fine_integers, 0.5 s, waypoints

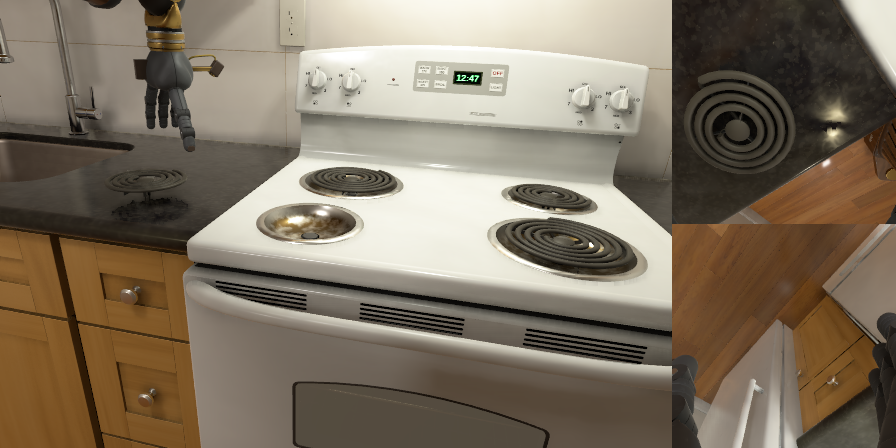R 699 -237 200, 0 0 -100, 0 100 0, 126, tips 0 -75 145, 23 74 147, 0 74 147, -23 74 147. L 382 742 121, 0 3 -100, 0 -100 -3, 126, tips 0 94 132, 23 -93 134, 0 -93 134, -23 -93 134. Camera 195 -93 294, 50 78 -38, 85 -53 3
69861,-23676,20045,9,-31408,4,12610,0,-7529,14510,2303,7361,14675,0,7361,14675,-2303,7361,14675,38196,74154,12140,-31106,61,-64,12610,0,9426,13219,2303,-9309,13397,0,-9309,13397,-2303,-9309,13397

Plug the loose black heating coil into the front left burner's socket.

69868,-23658,20036,4,-31412,15,12610,0,-7529,14510,2303,7360,14675,0,7360,14675,-2303,7360,14675,34635,79792,8068,-31020,59,15,12610,0,9419,13227,2303,-9338,13379,0,-9339,13378,-2303,-9339,13378
